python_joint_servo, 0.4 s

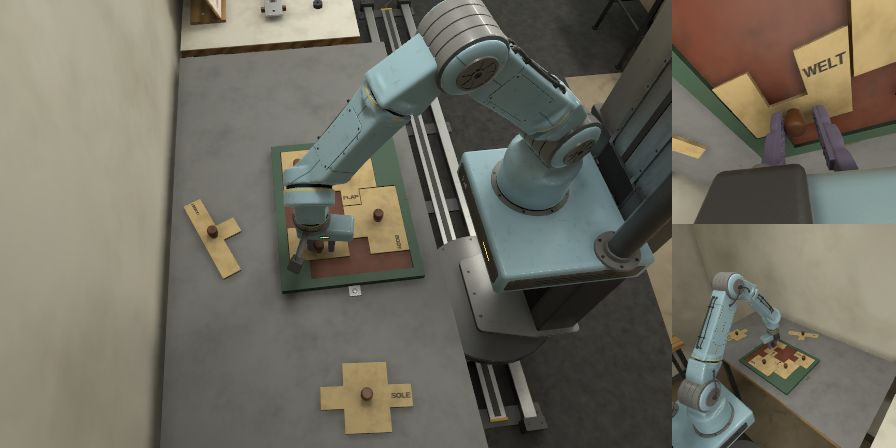R joints -18 39 -8 107 -1 39 95, 544 107 30, 0 0 -100, -98 19 0, 29. Torso joints 519. Base. Camera 561 608 921, -6 -52 -85, -99 12 0
arm.servo_j([-0.319, 0.685, -0.141, 1.875, -0.016, 0.688, 1.659])
arm.gripper.move(0.029)
torso.move(0.519)
base.move(0.000, 0.000, 0.000)

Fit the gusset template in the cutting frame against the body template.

arm.servo_j([-0.319, 0.681, -0.144, 1.863, -0.023, 0.707, 1.654])
arm.gripper.move(0.034)
